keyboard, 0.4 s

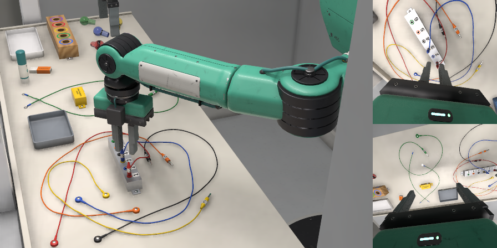R -186 532 1297, 0 100 0, 34 0 -94, 110. L -127 684 993, 0 100 0, 94 0 -35, 22. Camera 1634, 0 54 84, 100 0 0

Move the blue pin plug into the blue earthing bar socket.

L> a11 f15 w31
